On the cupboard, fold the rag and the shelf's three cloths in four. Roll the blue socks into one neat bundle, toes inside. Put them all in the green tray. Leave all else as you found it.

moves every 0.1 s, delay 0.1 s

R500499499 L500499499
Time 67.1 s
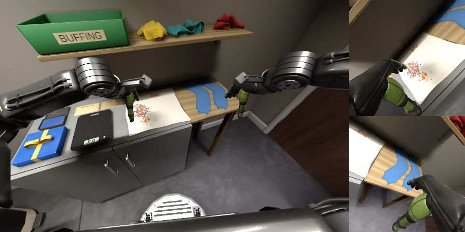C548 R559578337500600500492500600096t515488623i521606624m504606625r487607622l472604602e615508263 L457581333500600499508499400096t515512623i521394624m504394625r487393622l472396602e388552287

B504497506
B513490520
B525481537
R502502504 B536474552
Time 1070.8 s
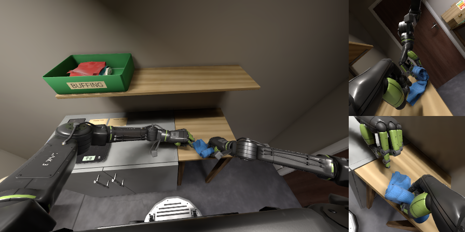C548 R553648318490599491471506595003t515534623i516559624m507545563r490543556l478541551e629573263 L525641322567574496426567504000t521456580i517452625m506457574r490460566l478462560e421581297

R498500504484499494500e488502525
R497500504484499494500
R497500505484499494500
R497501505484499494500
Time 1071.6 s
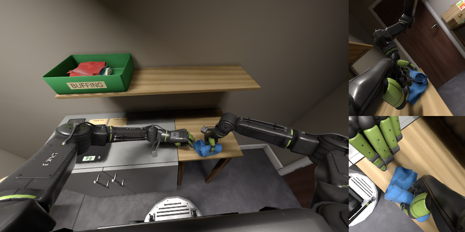C548 R552648321507583445473555579003t515534623i516559624m507545563r490543556l478541551e617577283 L525641322567574496426567504000t521456580i517452625m506457574r490460566l478462560e422581297

R498501503488499495500
R498501503489499495500
R498501502490499495500
R498501502491499496500
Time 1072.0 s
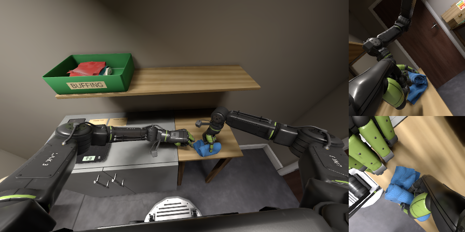C548 R551649322513572431476569568003t515534623i516559624m507545563r490543556l478541551e608579291 L525641322567574496426567504000t521456580i517452625m506457574r490460566l478462560e422581297

R499500502493499497500
R499500501495500498500
R499500500497500498500
hold
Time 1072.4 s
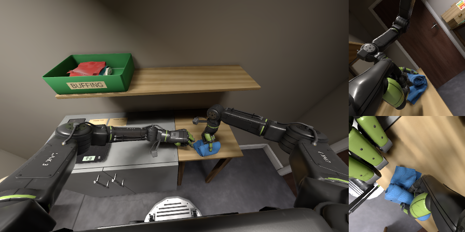C548 R551649323517562423479578559002t515534623i516559624m507545563r490543556l478541551e603580295 L525641322567574496426567504000t521456580i517452625m506457574r490460566l478462560e422581297

hold
L500499499
L502498498500498500500
L506497497500496500500
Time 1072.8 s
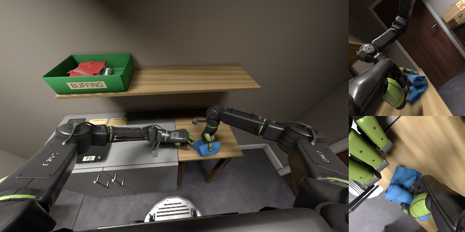C548 R551649323517562423480579558002t515534623i516559624m507545563r490543556l478541551e602581295 L526641322567574497426567504000t521456580i517452625m506457574r490460566l478462560e422581297

L510495495500494500500
L514494494500491500500
L516494493500490500500
L516494494501491499500
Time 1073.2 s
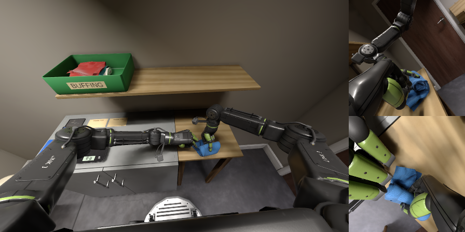C548 R551649323517562423480579558002t515534623i516559624m507545563r490543556l478541551e602581295 L530640321567574502426567497000t521456580i517452625m506457574r490460566l478462560e421584295

L514495495501493499500
L510497497500495500500
L506499498
L503501499
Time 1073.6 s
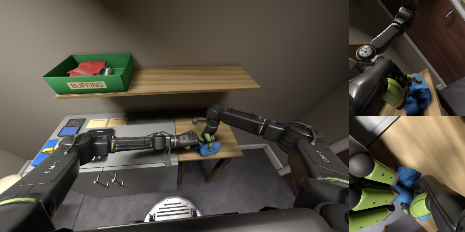C548 R551649323517562423480579558002t515534623i516559624m507545563r490543556l478541551e602581295 L536638319566574510426567489000t521456580i517452625m506457574r490460566l478462560e421590292

L502503500
L502504500
L501506500
L501507500
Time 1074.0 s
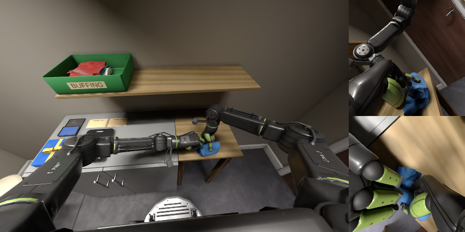C548 R551649323517562423480579558002t515534623i516559624m507545563r490543556l478541551e602581295 L538640320566574510427567489000t521456580i517452625m506457574r490460566l478462560e423592292

L500507501
L500507501
L499508501
L499508501
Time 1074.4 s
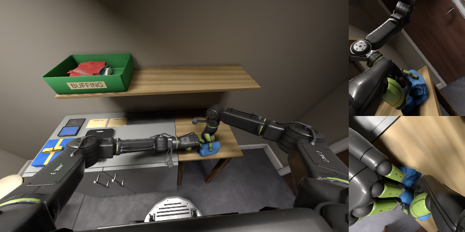C548 R551649323517562423480579558002t515534623i516559624m507545563r490543556l478541551e602581295 L538644321566574510427567489000t521456580i517452625m506457574r490460566l478462560e425593291

L499508502
L499509501
L499509501
L499508502
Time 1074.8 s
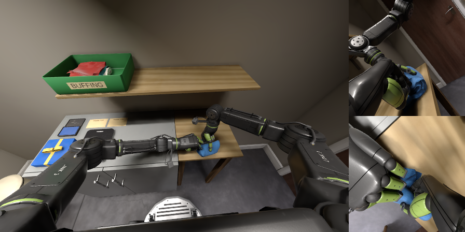C548 R551649323517562423480579558003t516534623i516559624m507545563r490543556l478541551e602581295 L538648322566574510427567489000t521456580i517452625m506457574r490460566l478462560e427595291

L499505501
L499504501
hold
L499500499
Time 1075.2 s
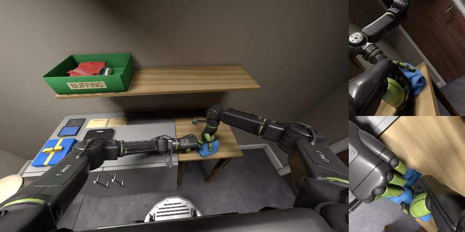C548 R551649323517562423480579558003t516534623i516560624m507545563r490543556l478541551e602581295 L538651322566574510427567489000t521456580i517452625m506457574r490460566l478462560e428596290

hold
Li500501500
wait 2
L499500499
L499501499
hold
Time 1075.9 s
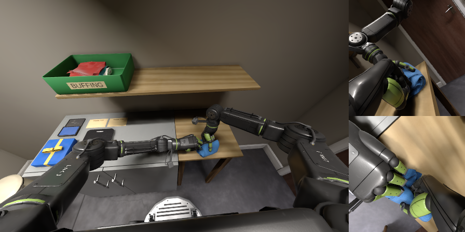C548 R551649323517562423480579558003t516534623i516560624m507545563r490543556l478541551e602581295 L538651322566574510427567488000t521456580i517452625m506457574r490460566l478462560e428596290

L500500499
L500501499
hold
L499501499
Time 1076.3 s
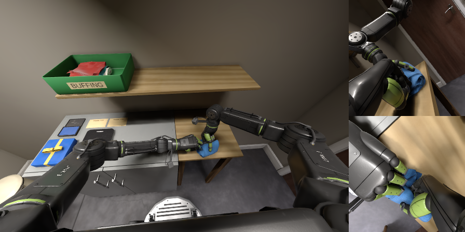C548 R551649323517562423480579558003t516534623i516560624m507545563r490543556l478541551e602581295 L538652322566574510427567488000t521456580i517452625m506457574r490460566l478462560e429597290

hold
L499501499i500502499
hold
L500501499
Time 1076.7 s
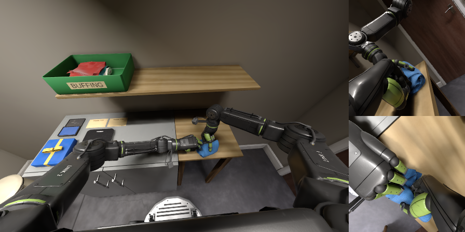C548 R551649323517562423480579558003t516534623i516560624m507545563r490543556l478541551e602581295 L538652322566574510427567489000t521456580i517452625m506457574r490460566l478462560e429597290

L500501499i500503499
L499502499i500502500
L499499499i501503499
Li500502499
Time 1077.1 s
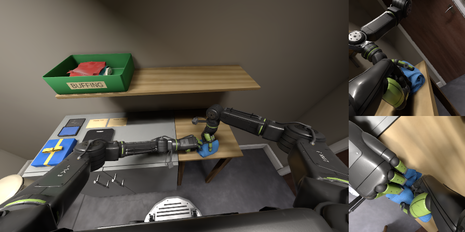C548 R551649323517562423480579558003t517535623i516560624m507545563r490543556l478541551e602581295 L538652322566574510427567489000t521456580i517452625m506457574r490460566l478462560e429597290

hold
Li500499500
hold
Li499497501
Li499496501
Li500498501
R499498498 Li500498501
R499497497t499505499i501494499m500500502r500499502l500500501
R500496497t499498500i500501500m500497504r500499504l501499503 Li499498501
